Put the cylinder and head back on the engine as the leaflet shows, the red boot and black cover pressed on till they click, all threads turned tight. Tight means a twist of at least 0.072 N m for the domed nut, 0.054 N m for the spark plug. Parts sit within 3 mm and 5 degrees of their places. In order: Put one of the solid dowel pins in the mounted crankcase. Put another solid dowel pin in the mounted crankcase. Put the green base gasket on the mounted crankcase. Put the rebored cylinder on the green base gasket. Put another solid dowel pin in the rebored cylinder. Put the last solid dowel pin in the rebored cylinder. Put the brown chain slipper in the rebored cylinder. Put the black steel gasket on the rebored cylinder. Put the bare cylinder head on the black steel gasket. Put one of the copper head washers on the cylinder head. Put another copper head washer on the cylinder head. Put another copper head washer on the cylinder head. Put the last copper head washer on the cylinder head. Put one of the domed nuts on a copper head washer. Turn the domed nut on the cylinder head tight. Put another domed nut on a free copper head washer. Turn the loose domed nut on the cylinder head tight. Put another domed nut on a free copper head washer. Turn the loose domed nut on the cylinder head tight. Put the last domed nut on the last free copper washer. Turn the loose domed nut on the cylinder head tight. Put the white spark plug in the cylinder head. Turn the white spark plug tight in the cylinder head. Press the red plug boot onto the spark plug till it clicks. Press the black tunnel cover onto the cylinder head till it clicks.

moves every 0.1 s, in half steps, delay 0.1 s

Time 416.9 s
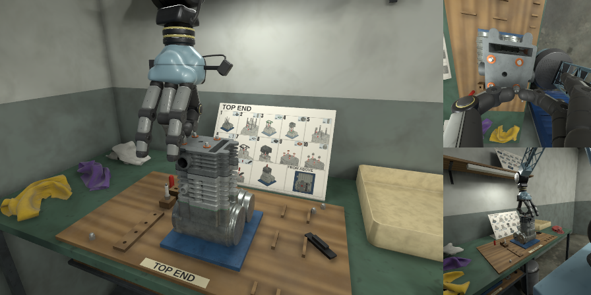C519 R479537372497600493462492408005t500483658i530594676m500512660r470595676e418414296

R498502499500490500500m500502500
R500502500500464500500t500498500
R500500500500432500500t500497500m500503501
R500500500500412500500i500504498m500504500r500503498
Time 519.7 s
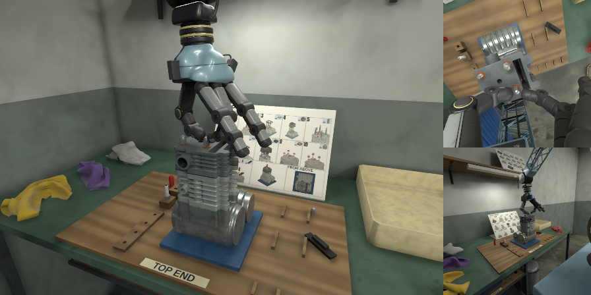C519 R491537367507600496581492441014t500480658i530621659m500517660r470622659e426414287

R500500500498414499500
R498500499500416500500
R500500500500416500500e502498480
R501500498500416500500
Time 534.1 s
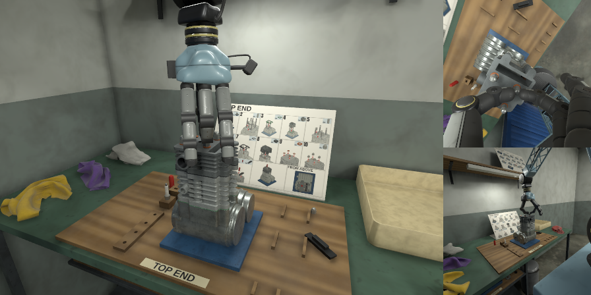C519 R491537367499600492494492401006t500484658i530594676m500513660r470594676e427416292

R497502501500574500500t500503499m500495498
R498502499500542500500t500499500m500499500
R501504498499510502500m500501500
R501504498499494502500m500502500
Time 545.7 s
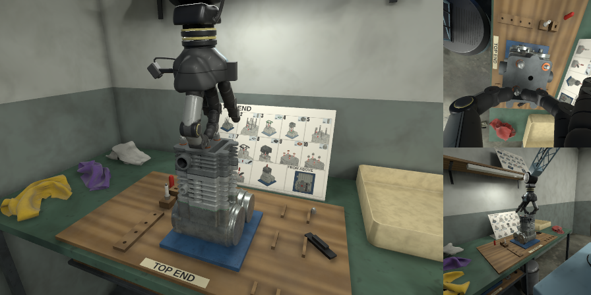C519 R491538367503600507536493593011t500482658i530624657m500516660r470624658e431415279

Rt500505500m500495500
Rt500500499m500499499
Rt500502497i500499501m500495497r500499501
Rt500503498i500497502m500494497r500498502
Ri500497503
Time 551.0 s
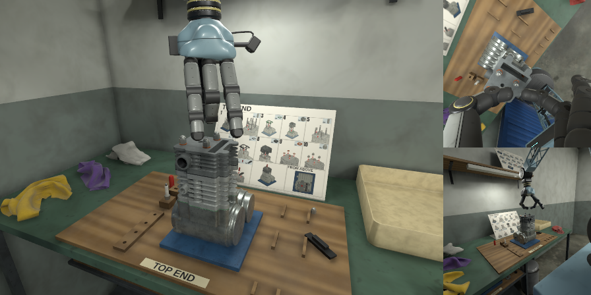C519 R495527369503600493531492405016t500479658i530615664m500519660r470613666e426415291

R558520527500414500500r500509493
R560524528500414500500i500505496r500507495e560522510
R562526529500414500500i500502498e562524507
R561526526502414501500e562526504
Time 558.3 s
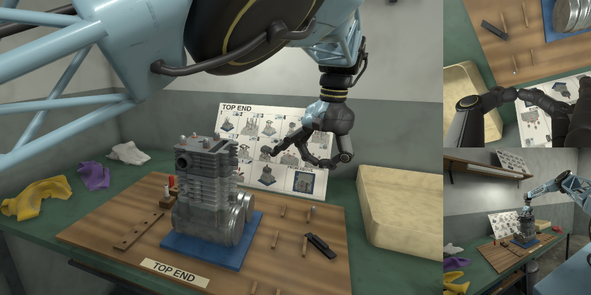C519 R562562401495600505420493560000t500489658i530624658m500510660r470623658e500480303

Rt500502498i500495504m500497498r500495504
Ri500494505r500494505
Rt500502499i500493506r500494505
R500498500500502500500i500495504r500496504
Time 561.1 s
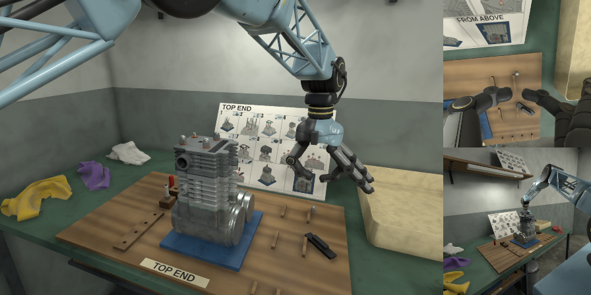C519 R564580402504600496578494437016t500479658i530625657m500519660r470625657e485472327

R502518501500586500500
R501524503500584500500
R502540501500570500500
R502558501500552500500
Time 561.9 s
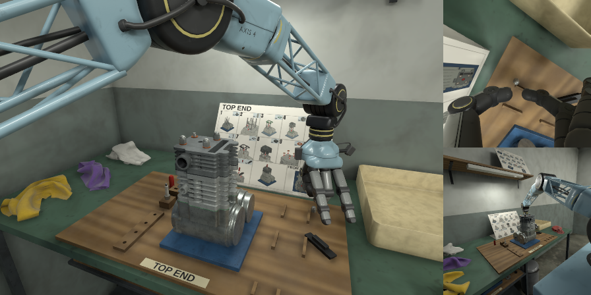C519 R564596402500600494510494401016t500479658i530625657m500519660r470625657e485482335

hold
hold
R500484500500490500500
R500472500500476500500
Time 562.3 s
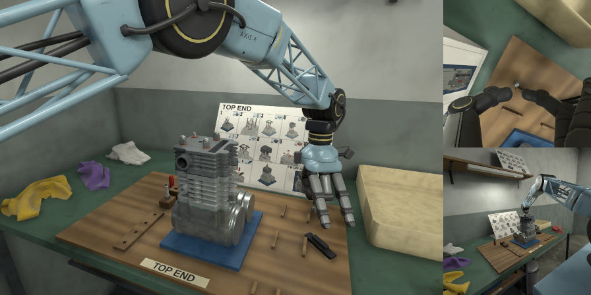C519 R564596402500600494511494401016t500479658i530625657m500519660r470625657e485482334

R500472500500452500500
R498488499498432499500
R501496498498420499500
R501492498500416500500e514490471
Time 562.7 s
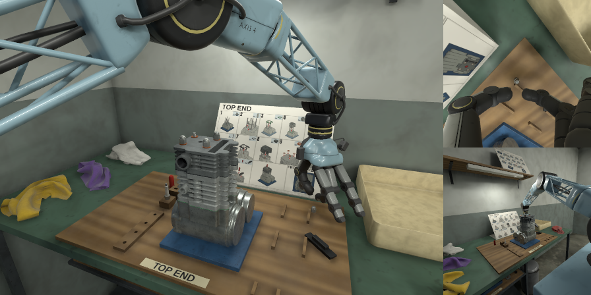C519 R564592402503600494546494412016t500479658i530625657m500519660r470625657e485479332

R500490500500414500500e516490466
R501492498500414500500
R500492500500414500500
R501492498500414500500
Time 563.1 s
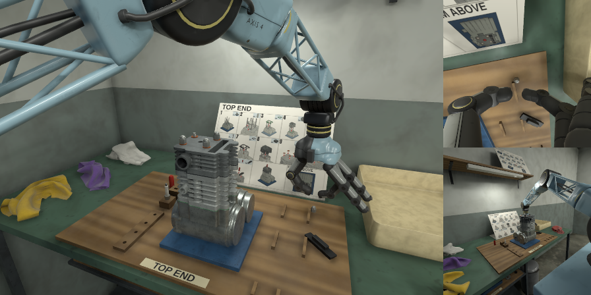C519 R565590402505600497589494454016t500479658i530625657m500519660r470625657e488477325

R501494498500414500500
R501494498500414500500e519500465
R501492498500414500500
R501492498500414500500
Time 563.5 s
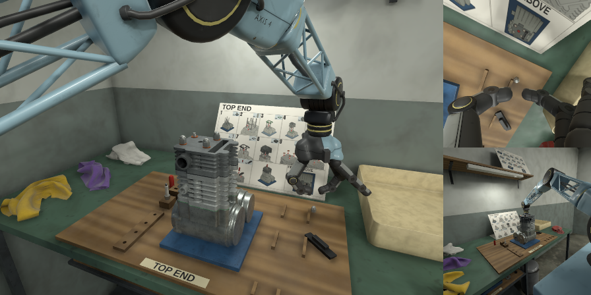C519 R565589402506600501599494514016t500479658i530625657m500519660r470625657e492477319

R500494500500414500500
R500494500500414500500e523514467
R502494496500416500500
R502492496500416500500
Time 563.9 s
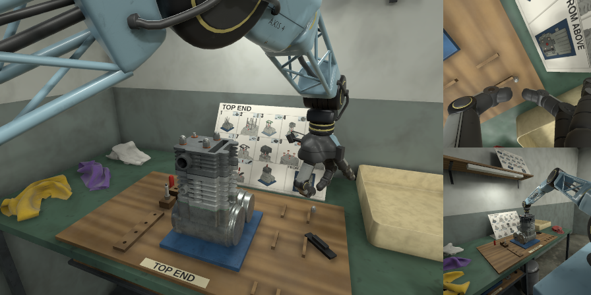C519 R565588402505600504572494569016t500479658i530625657m500519660r470625657e496479313

R500492500500414500500
R502494501500414500500
R503494499500414500500e522528480
R503492499500414500500
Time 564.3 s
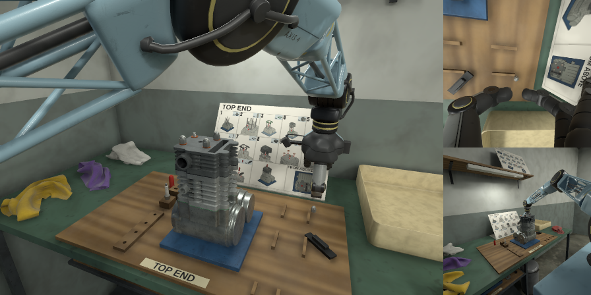C519 R565586402502600506519494598016t500479658i530625657m500519660r470625657e500483308

R501494498500414500500
R500496500498418499500
R500518500498430499500
R501542503500446500500e520544502
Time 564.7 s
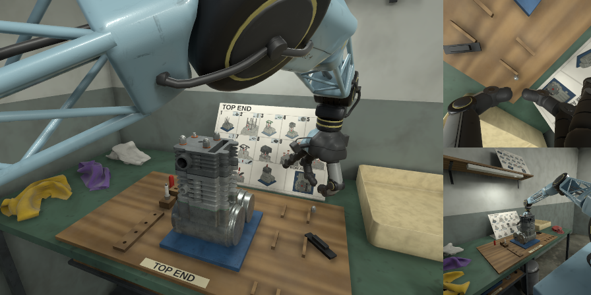C519 R565585402498600506461494592016t500479658i530625657m500519660r470625657e503488307

R502556501499470502500
R500554500
R498532499
R498512499501500498500
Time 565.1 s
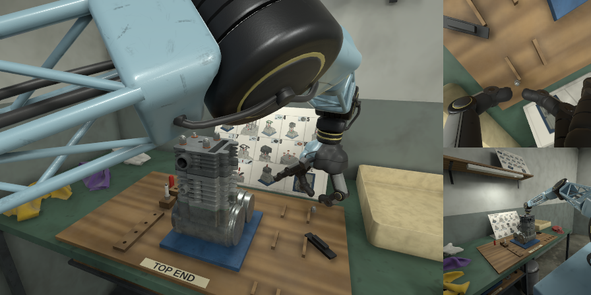C519 R565596402496600505444494583016t500479658i530625657m500519660r470625657e505495307

hold
hold
R500510504
R499522506500502500500
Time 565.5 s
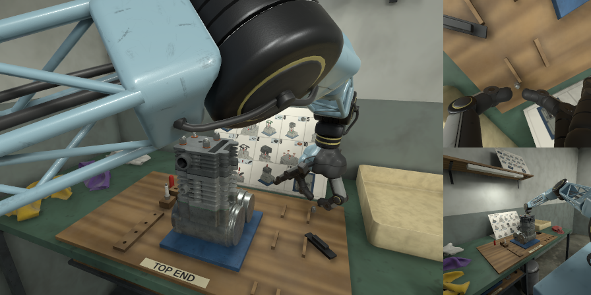C519 R565596402497600505444494583016t500479658i530625657m500519660r470625657e505495307

R497532505
R498528504
R500516500
R500506500r500502498
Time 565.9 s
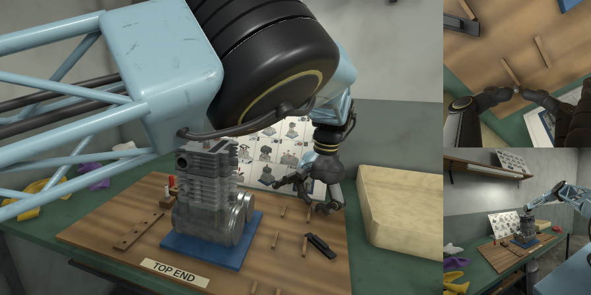C519 R565602403497600505445494583016t500479658i530625657m500519660r470625657e506497308

hold
Rt500503500m500498500r500499500
Rt500505500m500495500
Rm500495500
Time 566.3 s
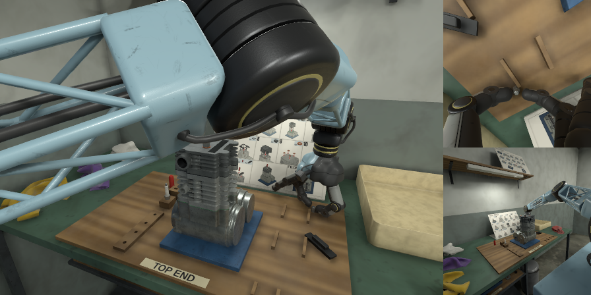C519 R565602403497600505445494583014t500480658i530625657m500518660r470623659e506497308

Rt500504500m500495500r500503497
Rt500503500m500495500
Rt500503500m500495500
Rt500500499i500499501m500497498
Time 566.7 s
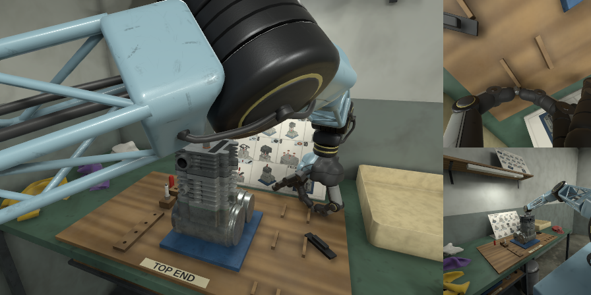C519 R565602403497600505445494583006t500484658i530625657m500513661r470620661e506497308

Rt500502498i500495505m500495496r500502499
Rt500503497i500493506m500492495r500497503
Ri500493506m500493496r500493505
Rt500505497i500490507m500492496r500492506
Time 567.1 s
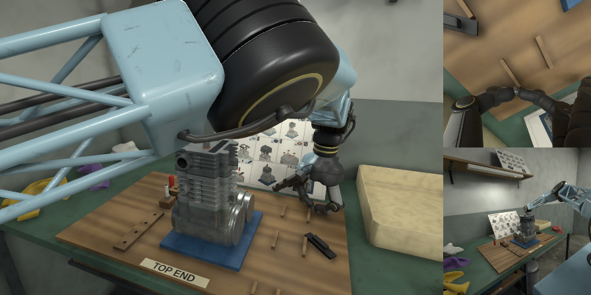C519 R565602403497600505445494583006t500483658i530618663m500512660r470619662e506497308

Ri500493505r500492506
Ri500495503r500492505
R500496500r500492505
R500476500500496500500
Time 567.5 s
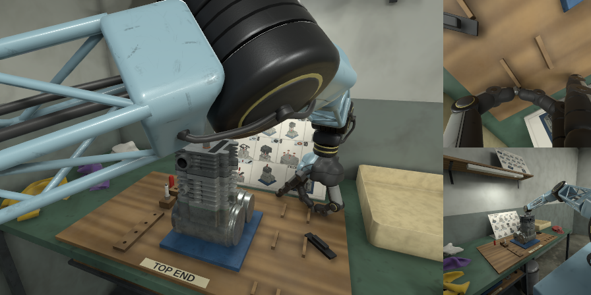C519 R565602403497600505445494583006t500483658i530605672m500512660r470608670e506497308

R500450500500492500500i500504498r500493504
R500418500500484500500e493470492
R498396499499476502500e490466492
R500378500500470500500r500496502e486458497
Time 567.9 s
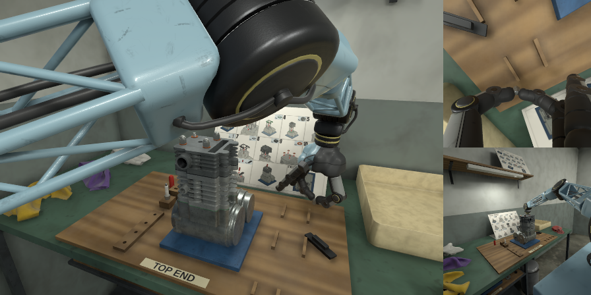C519 R565590403496600505438494578005t500483658i530607671m500512660r470601674e504491307

R497368501500468500500i500499500e482456499
R488366498500466500500e483452498
R474368493499462502500i500497501r500498501
R451378489499460502500i500495503r500498501
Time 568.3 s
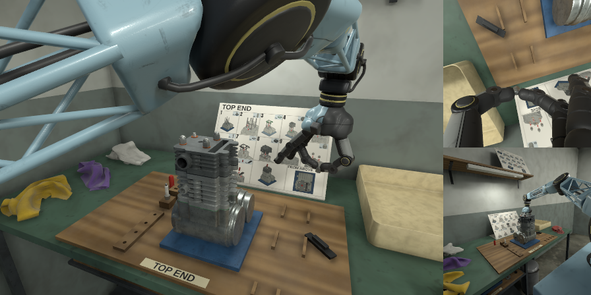C519 R563564403496600504422494562005t500483658i530606671m500512660r470598675e500481305

R429388484498458499500i500494503
R405410478498460499500i500494503e470420447
R389428474499462502500e470424438
R379448471499464502500i500496502r500499500e467428434
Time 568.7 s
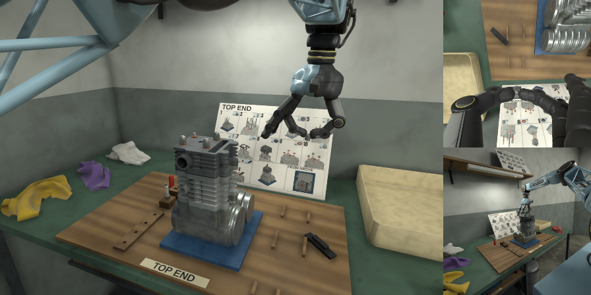C519 R548543399495600503407495537005t500483658i530599674m500512660r470597676e494465295

R374456472499464502500
R369460472499466502500
R370462470501466503500i500498501r500499500
R371464468500466504500e461446447
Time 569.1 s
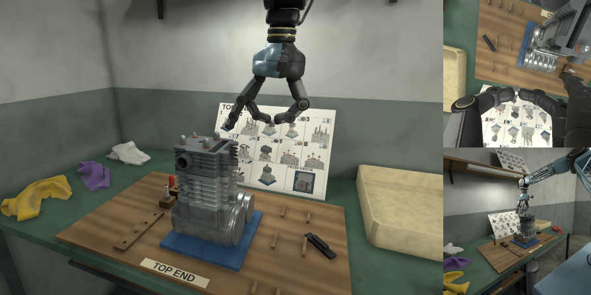C519 R523533393496600501401495513005t500483658i530596676m500512660r470596676e485450283

R371462468498466504500e462454452
R370462470498466504500e459456457
R372468471499466502500e459458462
R395496475499472502500
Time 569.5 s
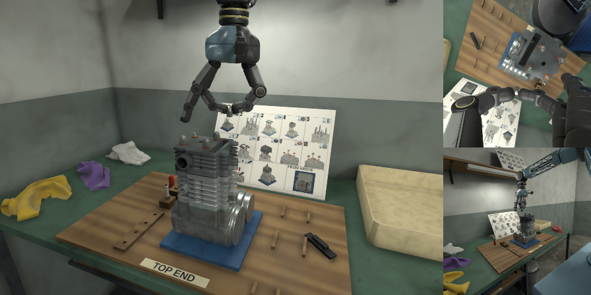C519 R497526387495600500401495488005t500483658i530595676m500512660r470595676e476440273

R425528484498480504500
R461548492500490504500
R486548497
R498532499
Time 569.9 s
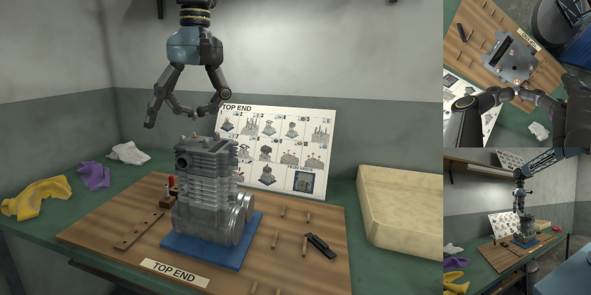C519 R483531384495600499403494476005t500483658i530595676m500512660r470595676e475439272

hold
hold
hold
R500504500500500496500t500506497
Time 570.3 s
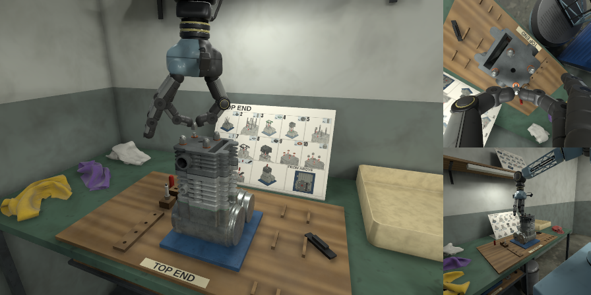C519 R483534383494600499403494476005t500483658i530595676m500512660r470595676e476440272

R498510499500500491500m500491495
R495510502500500491500t500507496
R495508504
R500508504
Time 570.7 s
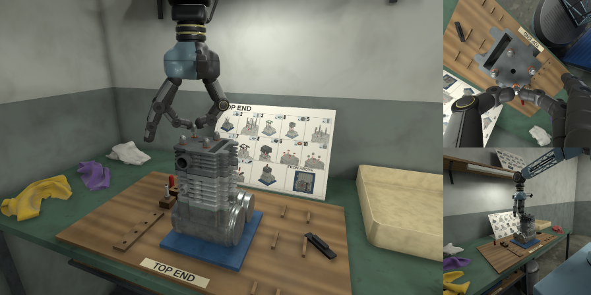C519 R483535384498600499403498476005t500484658i530595676m500512660r470595676e474438273

R502506501
R501504498
hold
R498502499
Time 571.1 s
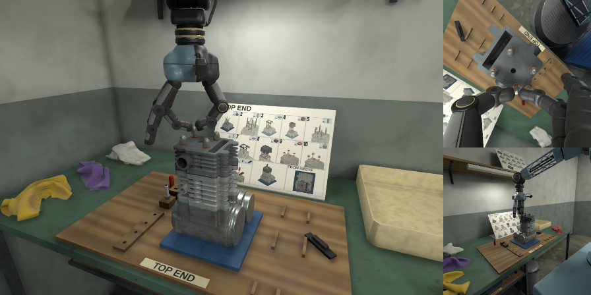C519 R483537384499600499403498476005t500484658i530595676m500512660r470595676e475438273

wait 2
R500502500499536502500
R500502500501574503500e465472510
R498502499501594503500
R498502499501594503500
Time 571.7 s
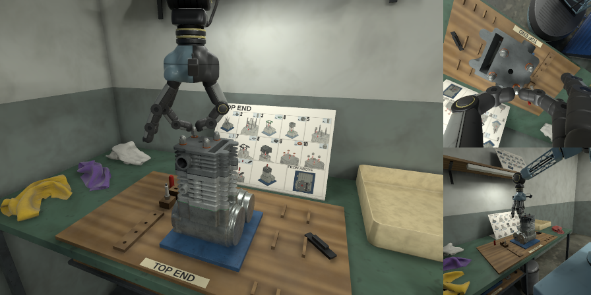C519 R483537384498600500400498508005t500484658i530595676m500513660r470595676e469434274

R498502499501594503500
R498502499503594504500e449468511
R498502499503594504500
R498502499503594504500
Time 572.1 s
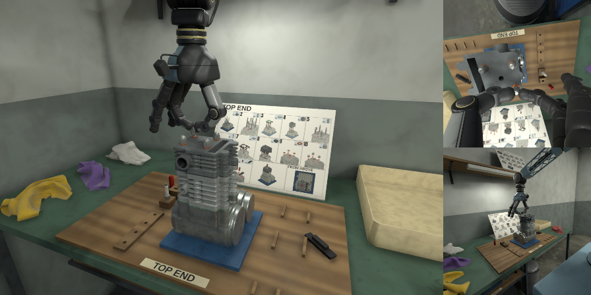C519 R483537384497600503427495568006t500484658i530595676m500513660r470595676e458427277

R498502499504594502500
R497502501504594500500e444472515
R497502501503594499500
R497502501502594501500
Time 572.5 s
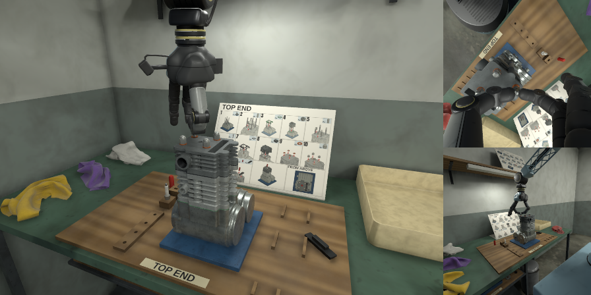C519 R484537384499600507484493598006t500484657i530595676m500513660r470595676e447421280

R497502501502594501500
R497502501502592501500e460484519
R496502500501590498500
R497502501500588500500
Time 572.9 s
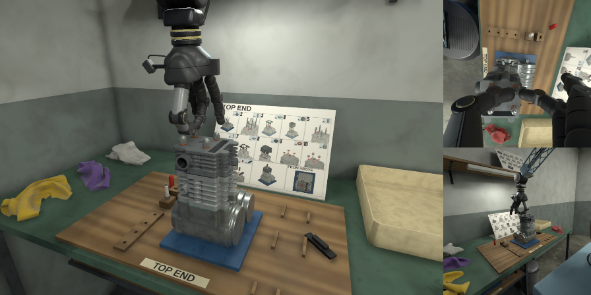C519 R484537384503600507548492588006t500484657i530595676m500513660r470595676e438418285

R496502503500588500500
R496502503500586500500e481498517
R496502503500586500500
R497502501500586500500
